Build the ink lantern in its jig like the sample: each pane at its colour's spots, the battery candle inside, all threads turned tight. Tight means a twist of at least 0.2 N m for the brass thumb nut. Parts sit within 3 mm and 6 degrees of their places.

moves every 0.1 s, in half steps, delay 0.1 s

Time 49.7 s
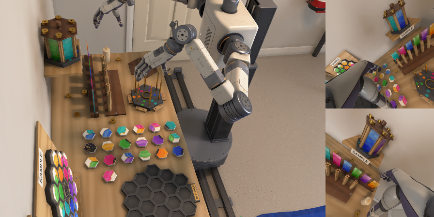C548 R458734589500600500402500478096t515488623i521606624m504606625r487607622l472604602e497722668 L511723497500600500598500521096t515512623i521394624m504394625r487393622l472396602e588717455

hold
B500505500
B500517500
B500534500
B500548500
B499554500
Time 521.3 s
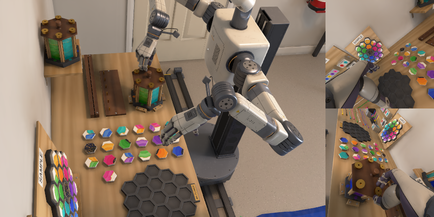C548 R507759550500600500454500411026t515527624i523568625m506568625r490540565l479539558e513704655 L536722422500600500598500521096t515512623i521394624m504394625r487393622l472396602e628720425

hold
R500500500500494500500
hold
R500500500t500509500i500490500m500491500
Rt500505499i499497499m500498499
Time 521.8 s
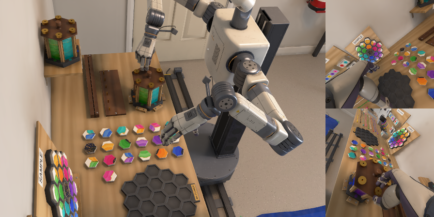C548 R507758550500600500468500405028t515525624i524568626m506568625r490540566l478539560e513706656 L537722422500600500598500521096t515512623i521394624m504394625r487393622l472396602e628720425

Rt500502500i500497500m500498500
Rt500501500i499498500m500499500
Rt501513496i499491498m500493498r500501499l501501499
Rt502525492i498486496m500488496r500500497l501500497
Rt503532487i498483494m499486494
Rr500500497l501500497
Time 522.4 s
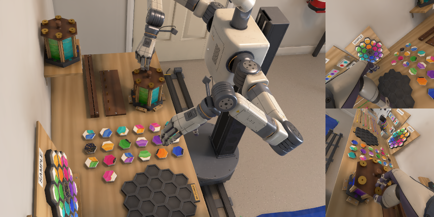C548 R507759550500600500468500405017t515530624i524562626m506562625r490540565l479539559e513706656 L536723422500600500598500521096t515512623i521394624m504394625r487393622l472396602e628720425

Ri497484494r500500497l501500497
Rt504530488m500487494r500500497
R499500498500508500500r500500497l500500498e501488497
R497500499500528500500r500500497l500500498
R497500499500546500500
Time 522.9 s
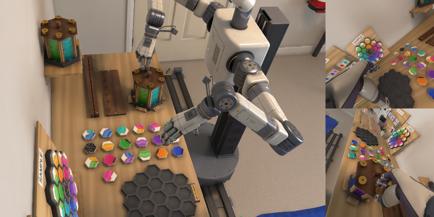C548 R507759550500600500468500405015t514531624i524561625m505561624r491540561l480539555e513705656 L537722422500600500598500521096t515512623i521394624m504394625r487393622l472396602e628720425

R497500499500552500500
R498500501500548500500t508530488r499501498l500501499
R498500501500542500500
R498500501500538500500t512530488l500501499
R498500501503534501500
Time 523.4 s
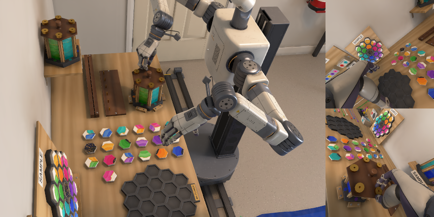C548 R507759550500600500434500425015t509531623i524560625m505562625r490540557l479540552e512701651 L537723422500600500598500521096t515512623i521394624m504394625r487393622l472396602e628720425

R498500501503528501500t514530488r500502499l500501499e495482476
hold
R500500500500506500500t516530487l500501499
hold
Rt517530487i496484494r500501499
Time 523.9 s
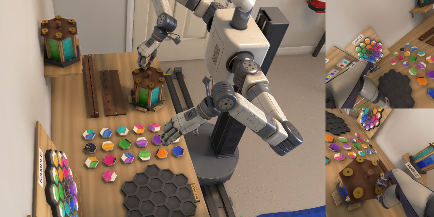C548 R507759550500600500422500438014t508532623i525560625m505561624r490542556l478541551e511699647 L536722422500600500598500521096t515512623i521394624m504394625r487393622l472396602e628720425

Rt514525491i496486495m500489496
Rt506511497i498494498m500495498
Rt497496500i501502500m500505501r500499501
Rt496491501i501505500m500511502r500499502l500500501
Rt499487502i500509500m501514502r500498505l500498504
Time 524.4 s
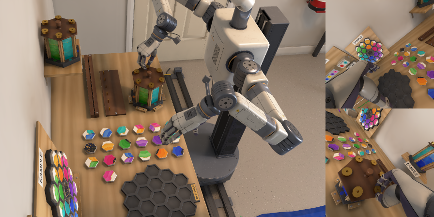C548 R507759551500600500421500438009t512535622i524561625m505557623r490543556l478541551e511699647 L536722423500600500598500521096t515512623i521394624m504394625r487393622l472396602e628720425

Rt504488501i500509500m501513501r500500504l500499504
Rt505494501i499505500m501506500r500499503l501497504
Rt504499500m501501500r500500502l501499505
Rr500500502
Rt501502500m500498500r500500502
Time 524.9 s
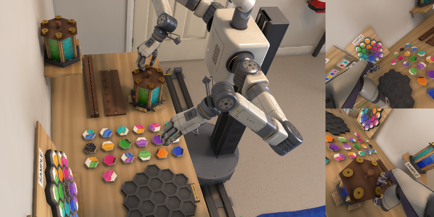C548 R507759550500600500421500438034t514522624i524570625m506572625r490541561l479539556e511699647 L536722422500600500598500521096t515512623i521394624m504394625r487393622l472396602e628720425

R500498500r500500502
R500486500r500500502l500500501
R500470500500498500500t500498500i500501500m500502500r500500502
R513464499500474500500
R528468500500444500500r500499501
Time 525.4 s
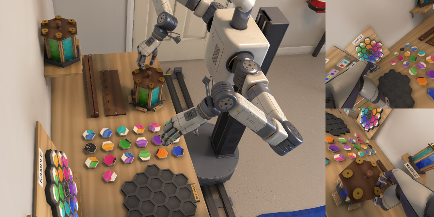C548 R507756550500600500422500438031t515524624i524570625m506570625r490541564l479539559e511698647 L536722422500600500598500521096t515512623i521394624m504394625r487393622l472396602e628720425

R542480497499416498500i500501500r500499501e515516544
R548488492499400498500
R549498481499396498500r500500501
R547508473500400500500
R535520474500422500500
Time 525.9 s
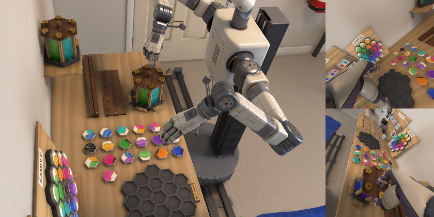C548 R517751549500600501478501402035t514522624i524572625m506572625r490540565l479539559e513702654 L537722423500600500598500521096t515512623i521394624m504394625r487393622l472396602e628720425

R521530483497448499500
R509532495497474499500
R503530501
R500520500
hold
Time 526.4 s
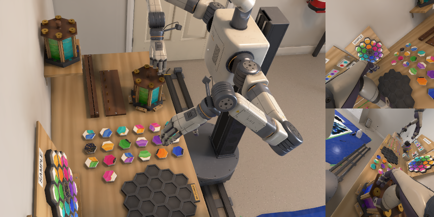C548 R522757545500600500519500402035t515522624i524572625m506572625r490541566l479539559e509711650 L536722422500600500598500521096t515512623i521394624m504394625r487393622l472396602e628720425

hold
hold
hold
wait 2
Rt500509500i500491500m500491500
Rt500511500i500489500m500489500
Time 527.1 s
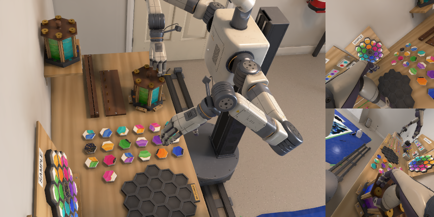C548 R522759545500600500518500402035t515522624i524572625m506572625r490541566l479539559e509711650 L536722422500600500598500521096t515512623i521394624m504394625r487393622l472396602e628720425

Rt500511500i500488500m500488500
Rt501501500i500501500m500501500
Rt501509497i499499499m500500498r500500499l500500499
Rt503521492i498494496m500494495r500500497l501500497
R500500500t503529488i498488495m500489494
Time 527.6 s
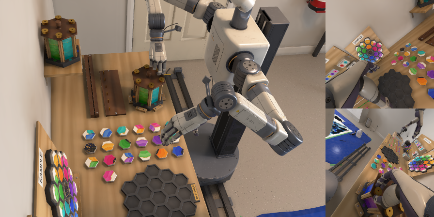C548 R522759545500600500518500402021t515527625i524564625m506564625r490541566l479539559e509711650 L536722422500600500598500521096t515512623i521394624m504394625r487393622l472396602e628720425

Rr500500497
Rt503528489i498486496m499488496r500500497l501501497
hold
R501498497500508500500r500500497e502486499
R501498497500528500500t505528489r500500497l500500498
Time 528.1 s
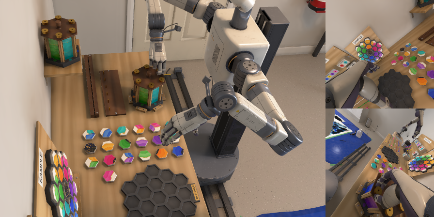C548 R522759545500600500518500402017t514530624i523562625m506562624r490540561l479540555e509712650 L536722422500600500598500521096t515512623i521394624m504394625r487393622l472396602e628720425

R499498498500546500500
R499500498500552500500r500501497l500500498
R499500496500548500500
R497500497501542502500t506528489i499489496m500487494l500501499
R496500500501538502500
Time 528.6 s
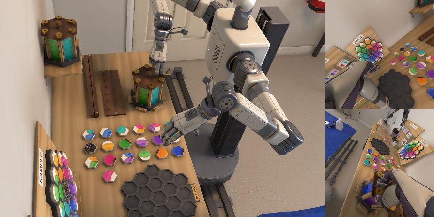C548 R522759545500600500486500401016t513530624i523560624m506563625r491541557l479540552e510705650 L537722422500600500598500521096t515512623i521394624m504394625r487393622l472396602e628720425

R494500500500534500500t507528489i499491497m499486494r499501499e502480489
R494500500500526500500
R494500500500516500500t509528489i498492497m498484493r499501499l500501499
hold
hold
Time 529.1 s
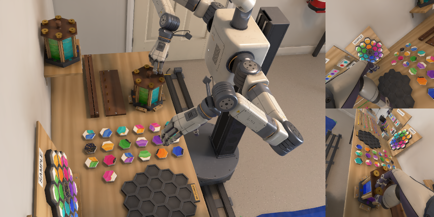C548 R522759545500600500463500407015t511531623i524559624m505563625r490542556l479541551e511702648 L537722422500600500598500521096t515512623i521394624m504394625r487393622l472396602e628720425

hold
Rt509523492i498492497m500488495r500501500
Rt504510497i499497499m500495498
Rt500499500i500501500m500501500r500499500
Rt500497500i500503500m500503500r500499500
Rt500496500i500505500m500505500
Rt502494500i500508500m501507500r500499504l501498502
R500500500t503495500i499508500m501504500l500498505
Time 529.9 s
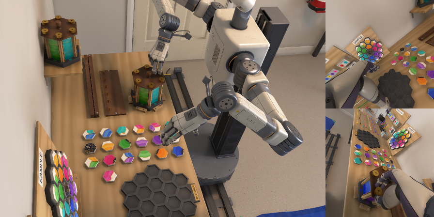C548 R522759545500600500462500408022t511528624i525563625m505566625r490542556l478542551e511702648 L536722422500600500598500521096t515512623i521394624m504394625r487393622l472396602e628720425

Rt503497501i499505501r500499507l500499504
Rm501500501l500499503
Rr500500504
R500498500t501501500r500500502l500500502
R500488500r500500502l501500502
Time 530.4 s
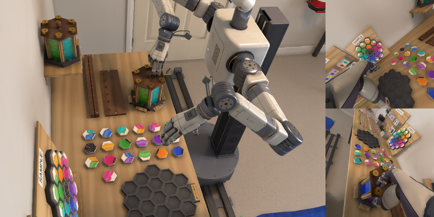C548 R522759545500600500462500408032t514523624i524570626m506570625r490540563l478539556e511702648 L536722422500600500598500521096t515512623i521394624m504394625r487393622l472396602e628720425

R500474500t501499500i500502500m500502500r500500502
R502468493500492500500l501500502
R504468481500482500500l500500502
R506478461500462500500t500499500
R509488441500446500500
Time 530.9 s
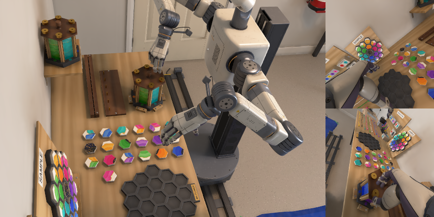C548 R522753543500600500467500406034t515523624i524572626m506572626r490541566l479539558e511700648 L537722422500600500598500521096t515512623i521394624m504394625r487393622l472396602e628720425

R511502434500442500500
R509508441500448500500
R507520463500462500500
R504528483500478500500e490520480
R501532497
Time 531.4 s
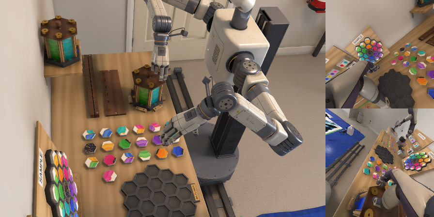C548 R524753530500600501509500400035t515522624i524572626m506572626r490540566l479539559e506705635 L536723422500600500598500521096t515512623i521394624m504394625r487393622l472396602e628720425

R500526500498498501500
R500516500
R500508500500500500500
hold
R500500500
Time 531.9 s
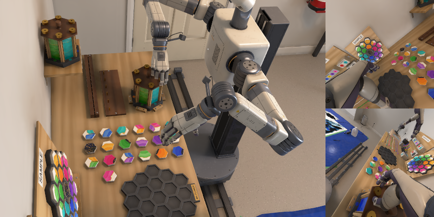C548 R525759530500600500513500401035t515522624i524572626m506572626r490540566l479539559e505708634 L536723422500600500598500521096t515512623i521394624m504394625r487393622l472396602e628720425

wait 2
Rt500510500i500490500m500490500
Rt500512500i500487500m500487500
Rt500512500i500487500m500487500
Rt500504499i499498499m500499499
Rt502513495i499497497m500498497r500500497l500500498
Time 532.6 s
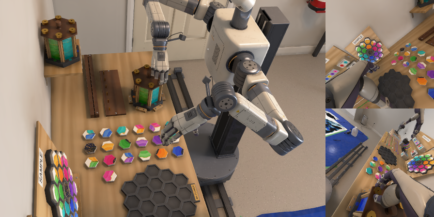C548 R525759530500600500513500401015t515531625i524561626m506561626r490540566l479539559e505708634 L536722422500600500598500521096t515512623i521394624m504394625r487393622l472396602e628720425

Rt503521491i498493496m499494495
Rt503524490i499491496m499492495r500500497l501500497
Rt504525489i498489496m499491495r500500497
R501498497500508500500m500491496r500500497l501501498
R501498497500528500500l501501498
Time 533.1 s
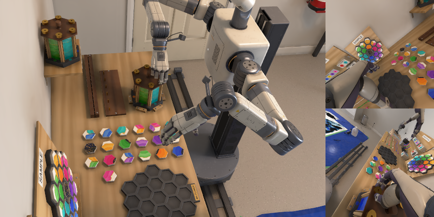C548 R524759530500600500513500401013t514533623i524561624m505561623r490540563l479539556e505708634 L536722423500600500598500521096t515512623i521394624m504394625r487393622l472396602e628720425

R501498497500546500500r500500497l500500498
R501498497498550501500l500500498
R499498498498548501500
R499498498500542500500t510526490r500501497l500501498e505472485
R499498498500538500500t513526490
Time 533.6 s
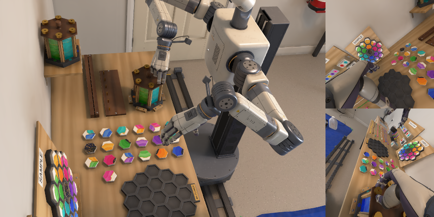C548 R525759530500600500484500401014t509532623i523561624m506562624r490540559l479540554e506702633 L537722422500600500598500521096t515512623i521394624m504394625r487393622l472396602e628720425

R499498498500534500500
R499498498500528500500t516526490m499488495r500501499l500501499
hold
Rt517526489i497488495m499490495r499501499
hold
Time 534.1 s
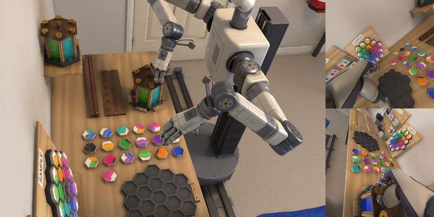C548 R524759530500600500457500410014t507532623i524561624m506561624r490542557l478541551e506699630 L536722422500600500598500521096t515512623i521394624m504394625r487393622l472396602e628720425

Rt519527489i497487495m500491496r499501499
Rt514523492i497489496m500493497
Rt507510498i499495499m500497499
Rt500499500i500501500m500501500r500499500
Rt500497500i500503500m500503500
Rt501496500i500505500m500505500
Rt505493501i500507501m500508501r500499502l501498502
Rt509493501i500505500m501506501r500499506l501497503
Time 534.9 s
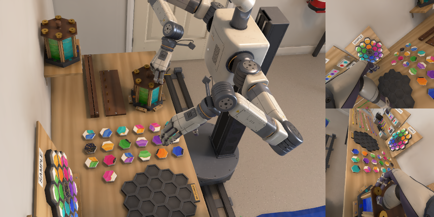C548 R524759530500600500457500410020t505529623i524564624m505563624r490541556l478542551e506699630 L536723422500600500598500521096t515512623i521394624m504394625r487393622l472396602e628720425

Rt509495501i499503500m501504501r500500505l500498505
Rt505499501i499501500r500500504
Rl500500502
Rr500500502l501500502
R500488500r500500502
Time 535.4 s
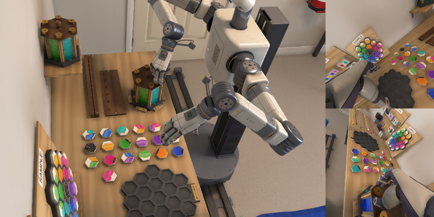C548 R525759530500600500457500410031t515523624i524570625m506569625r490541562l478539556e506699630 L536723422500600500598500521096t515512623i521394624m504394625r487393622l472396602e628720425

R500474500t500499500i500502500m500502500r500500502l501500502
R494466496500492500500r500500502l500500502
R487470490500480500500r500500502
R472480477500460500500
R455488462500440500500
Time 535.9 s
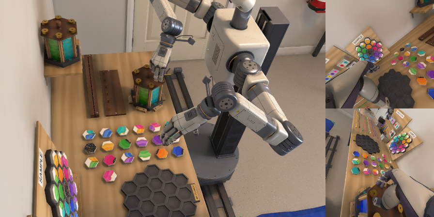C548 R523753528500600500465500406034t515522624i524572625m506571625r490541565l478539559e507697631 L537722422500600500598500521096t515512623i521394624m504394625r487393622l472396602e628720425

R449500457500434500500
R455508462500440500500
R469518475500458500500
R484526487498476501500e492532486
R495530498499490503500e497516497
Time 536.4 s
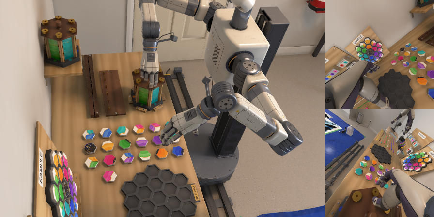C548 R513754520501600501510500400034t515522624i524572625m506571625r490541566l478539559e504708625 L536723422500600500598500521096t515512623i521394624m504394625r487393622l472396602e628720425

R500528500
R500518500
hold
R500502500500500500500
hold
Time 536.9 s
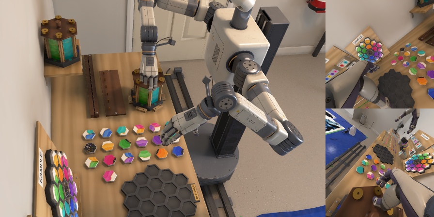C548 R513759520500600500513500401034t515522624i524572625m506571625r490541566l478539559e503711625 L536723422500600500598500521096t515512623i521394624m504394625r487393622l472396602e628720425

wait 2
Rt500502500i500498500m500499500
Rt501505499
Rt500502500i500499500m500500501
Rt501508499i500498500m500497500
Rt500499500i500500501m500499500
Rt500510500i500489500m500488500
Rt500498500i500488500m500489500
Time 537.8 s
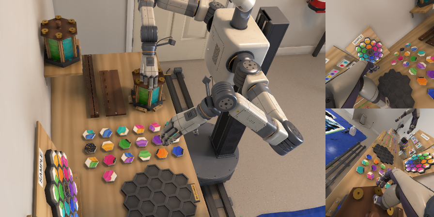C548 R513759520500600500513500401027t515527624i524569625m506569625r490541566l478539559e503711625 L536722422500600500598500521096t515512623i521394624m504394625r487393622l472396602e628720425

Rt500507499i500497499m500497499r500500499
Rt502519494i499493497m500494496r500500497l501501498
Rt503532488i498489495m500490494
Ri498487495m500488495r500500497l501501497
Rt504528488i498486495r500500497
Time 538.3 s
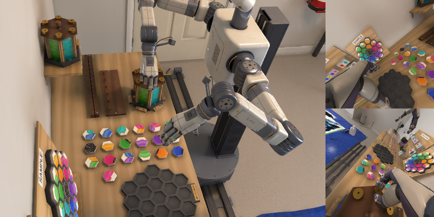C548 R513759520500600500513500401015t514532624i524563625m506562624r490541563l479540558e503711625 L536722422500600500598500521096t515512623i521394624m504394625r487393622l472396602e628720425

Rm499487495l500500498
R502498499500516500500r500500497l500500498
R504500499500538500500t505529488i497486495l500500498
R504500499500550500500
R501500497500550500500t507529488m499487494r500501497l500501498
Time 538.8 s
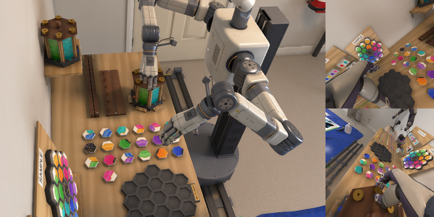C548 R513759520500600500501500400015t512532624i525562625m506562625r490541560l479540554e504708626 L536722422500600500598500521096t515512623i521394624m504394625r487393622l472396602e628720425

R499500498500544500500e508464493
R499500498500540500500t512530487m499486493l500501498
R499500498500536500500
R499500498500532500500t513530487r500501499l500501498
R499500498500522500500
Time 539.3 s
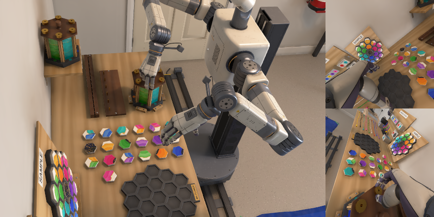C548 R513759520500600500466500406015t509532623i524561625m506563625r490541557l478541552e505701624 L537722422500600500598500521096t515512623i521394624m504394625r487393622l472396602e628720425

Rt515530487
hold
hold
R501498497500528500500
R501498497500552500500t516530487i496486495r499501499
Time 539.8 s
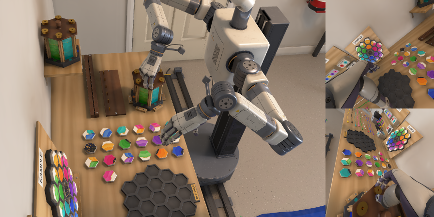C548 R513759520500600500457500410014t510533623i525562625m505562624r490542556l478542551e505700623 L536722423500600500598500521096t515512623i521394624m504394625r487393622l472396602e628720425

R502498495501544502500
R502498495501520502500
Rt517530487i497484494m500489495
hold
hold
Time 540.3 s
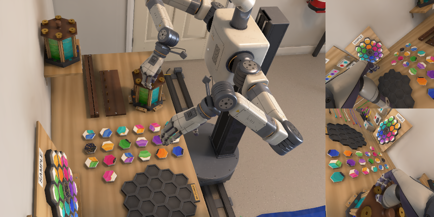C548 R513759520500600500437500423014t510532623i524563625m505561624r489543556l478542550e506697619 L536722423500600500598500521096t515512623i521394624m504394625r487393622l472396602e628720425

Rt510516495i498492497m500494498
Rt499500500i499500500m500499500
Rt499498500i499502500m500502500
Rt500497500i500505500m500504500
Rt503493500i500508500m500508500r500499502l500499501
Rt506493500m501510500r501497503l501498505
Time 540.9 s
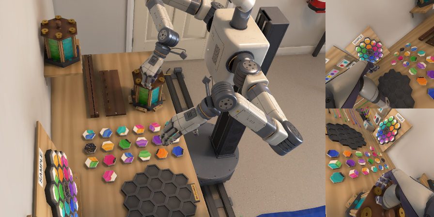C548 R513759520500600500436500423022t508528624i524566625m505564624r489543556l478542550e506697618 L536723422500600500598500521096t515512623i521394624m504394625r487393622l472396602e628720425

R500500500t507494500i499502500m501506501r500498506l500498504
Rt504499500m501501501r500499504l501498506
R498500501500492500500t502505500m500499501r500500507l501499505
R500500500500478500500t501515498i499496499m500495499r500500503l501500503e499502515
R500500500500468500500t501505500i500498500m500498500r500500504l501500502
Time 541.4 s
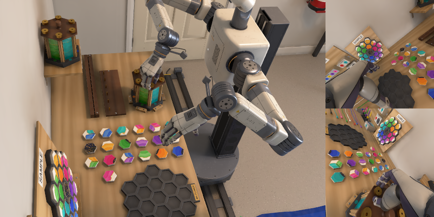C548 R513759519500600500439500421030t515525624i523570625m506570625r490540563l479539558e506697619 L536723422500600500598500521096t515512623i521394624m504394625r487393622l472396602e628720425

R498500501500464500500t501512497i500493499m500493498r500500499l500500499
R498500501500470500500t499495501i501501501m500501501r500500502l500500501
R498500501499484498500t499494501l500500501
Rt498492501
Rt499496500
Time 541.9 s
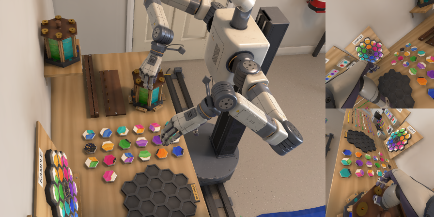C548 R513759520500600500458500409027t515525624i524568625m506568625r490540566l478539559e505699623 L536722422500600500598500521096t515512623i521394624m504394625r487393622l472396602e628720425

Rt500511500i500490500m500490500
Rt501510498i499496499m500496498r500500499
Rt500505500i500496500m500496500r500499500
Rt500505499i499497499m500497499
R499500498t501516495i499490497m500490497r500500498l500500498
Rt503528490i498485495m499485494r500500497l501500497
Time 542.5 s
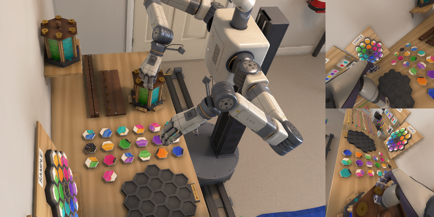C548 R513759520500600500458500409020t515528624i524563626m506564626r490540566l479539559e505700623 L536722422500600500598500521096t515512623i521394624m504394625r487393622l472396602e628720425

Rt503531487i498484494m499485493
Ri498486495r500500497l501501497
R500500500500512500500r500500497
R500500500500532500500l500500498
R500500500501548502500m500485493r500500497l500500498
